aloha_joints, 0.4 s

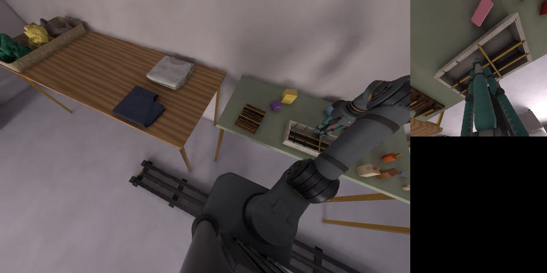R joints 24 -2 47 78 -18 64 -45, 617 -227 83, 0 0 -100, 11 -99 0, 29. Torso joints 759. Base. Camera -3 195 753, 42 20 -89, 43 -90 0
[0.416, -0.042, 0.827, 1.362, -0.307, 1.121, -0.783, 0.23, 0.759, 0.000, 0.000, 0.000]

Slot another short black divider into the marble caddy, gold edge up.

[0.335, -0.148, 0.687, 1.621, -0.263, 0.982, -0.880, 0.23, 0.759, 0.000, 0.000, 0.000]
